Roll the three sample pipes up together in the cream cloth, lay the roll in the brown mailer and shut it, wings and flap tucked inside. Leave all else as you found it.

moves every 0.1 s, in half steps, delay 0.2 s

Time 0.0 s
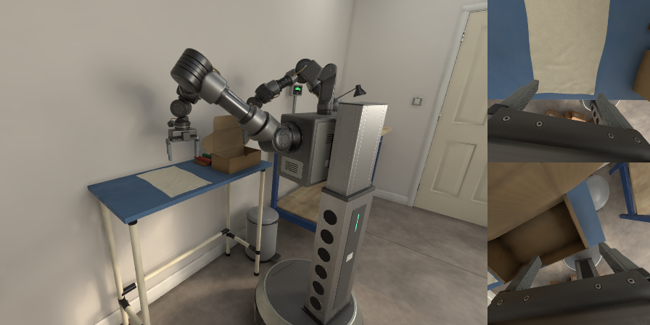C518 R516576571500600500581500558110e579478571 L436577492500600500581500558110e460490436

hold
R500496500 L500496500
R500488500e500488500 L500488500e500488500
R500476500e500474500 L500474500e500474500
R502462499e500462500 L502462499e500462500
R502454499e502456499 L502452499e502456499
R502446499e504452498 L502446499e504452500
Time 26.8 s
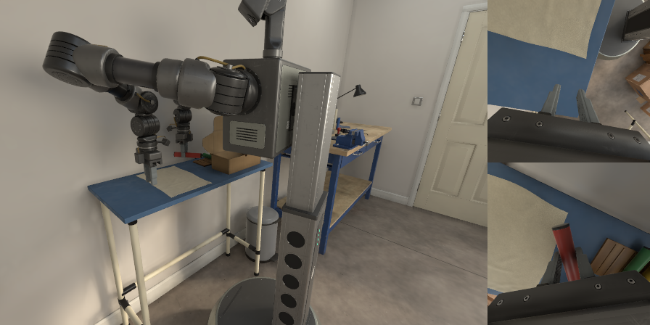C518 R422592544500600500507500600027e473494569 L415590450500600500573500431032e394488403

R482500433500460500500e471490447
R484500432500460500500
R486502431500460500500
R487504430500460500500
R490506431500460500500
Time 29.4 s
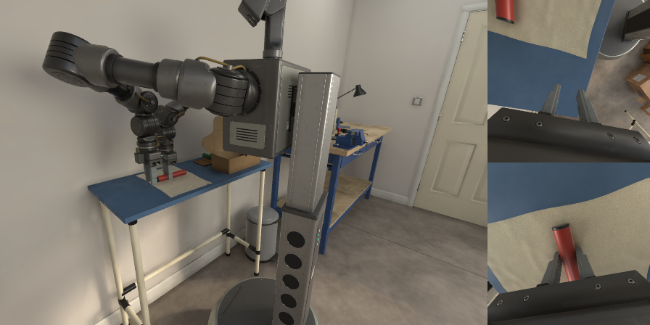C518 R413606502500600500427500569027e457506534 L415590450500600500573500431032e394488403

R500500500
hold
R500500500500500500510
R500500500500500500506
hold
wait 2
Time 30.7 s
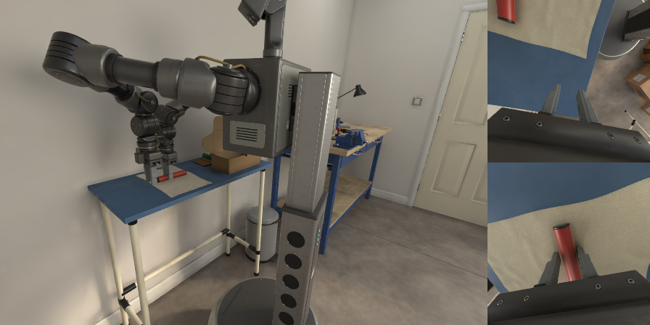C518 R414604502500600500427500569033e457505535 L415590450500600500573500431032e394488403

R507462559499530498500
R510474573500538500500
R511482580500540500500
R513486580500540500500
R513488580502540499500e526494556
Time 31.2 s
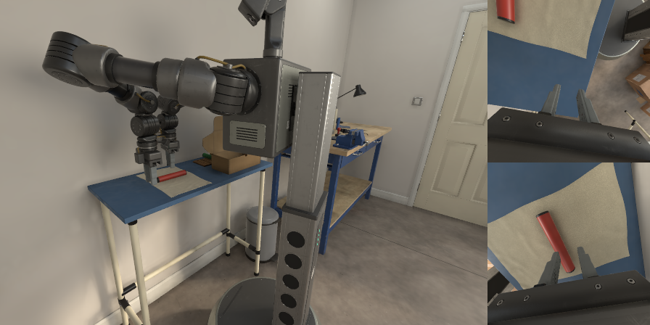C518 R415594514500600499443500582033e460498546 L415590450500600500573500431032e394488403

R518492580500540500500e530490559
R520494580500540500500
R523494582500542500500
R527498580499542498500
R529498580500540500500
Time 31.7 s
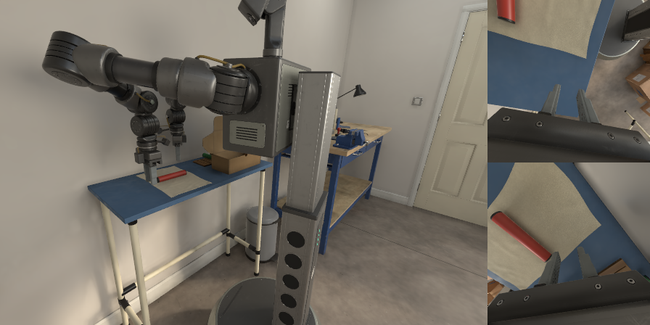C518 R418591534500600500475500597033e467496562 L415589450500600500573500431032e394488403

R532500578500540500500
R536498576500540500500
R540498576500540500500
R545498572500540500500e549496549
R550498569500540500500
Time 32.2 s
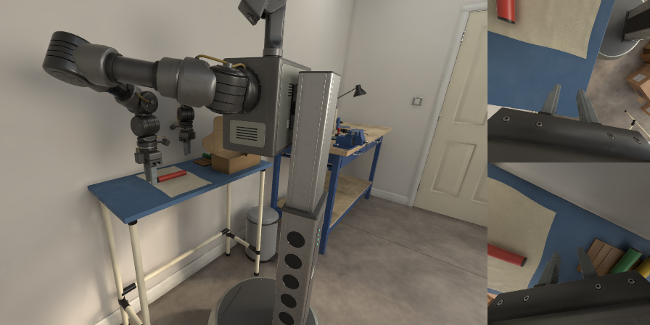C518 R426591555500600499512501599033e478498577 L415590450500600500573500431032e394488403

R555496564500540500500
R560496562500542500500
R563498558500540500500
R562496552499538498500
R554496540499532498500
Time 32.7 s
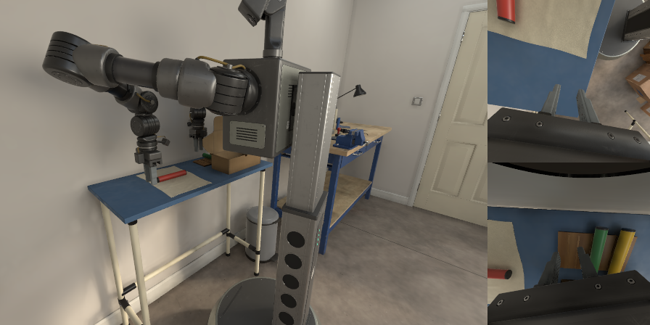C518 R439590572499600499547501588033e493498591 L415590450500600500573500431032e394488403

R541496529502524499500
R523498515502512499500
hold
hold
R500500500500500500500
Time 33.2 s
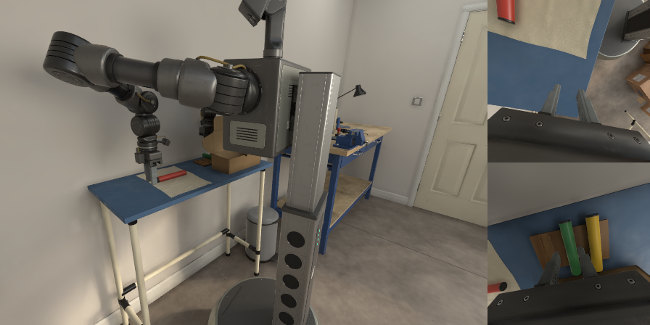C518 R451589582500600500567500574033e506499599 L415590450500600500573500431032e394488403

hold
R502500499500500500515
R500508500
R500520500e497506499
R500538500500502500500e495518498
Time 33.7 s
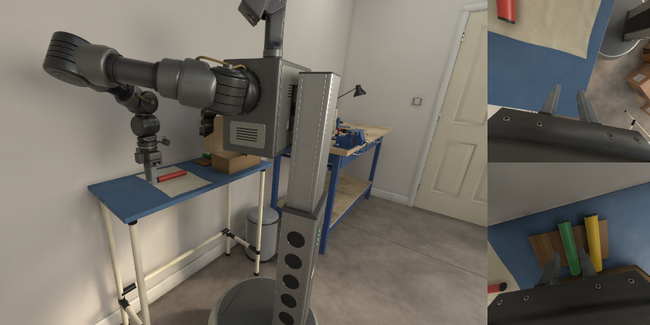C518 R452589582500600500567500574033e506499599 L415590450500600500573500431032e394488403

R502548499e493524499
R503552501
R501550502
R500538500
R499524498
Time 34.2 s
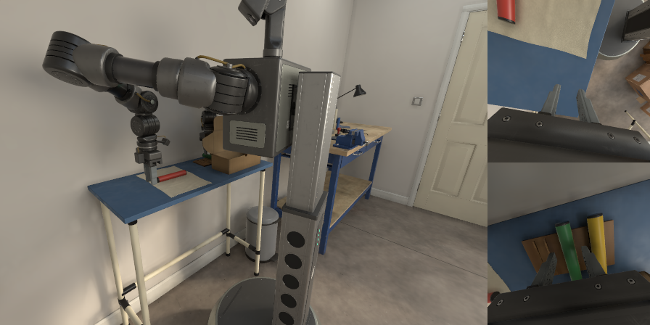C518 R452599582500600500568500573048e504503598 L415590450500600500573500431032e394488403

hold
R500504500
hold
hold
hold
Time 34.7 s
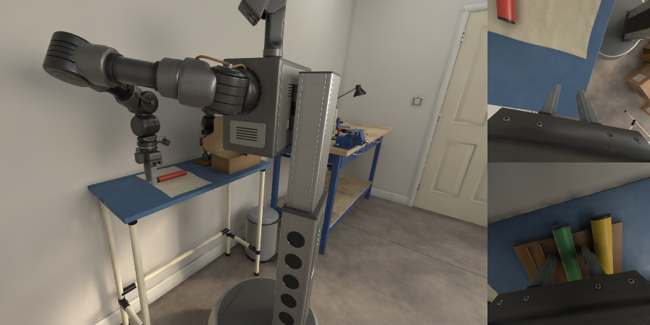C518 R452605582500600500568500573048e504507598 L415590450500600500573500431032e394488403

R500498500500500500468
hold
hold
hold
hold
hold
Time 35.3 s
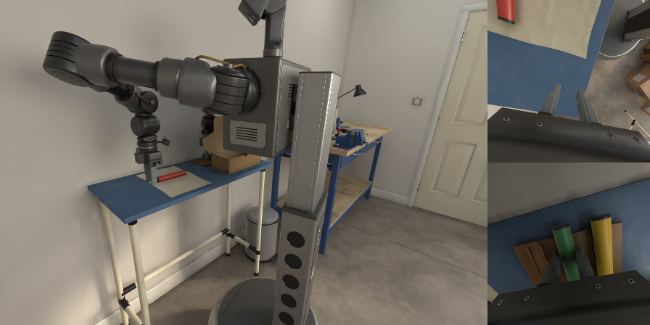C518 R452605582500600500568500573027e504507598 L415590450500600500573500431032e394488403

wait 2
R502488499
R500476500
R494458496500496500500
R487448488500492500500
R474448475500482500500
R460460464500474500500
R450472454499468498500
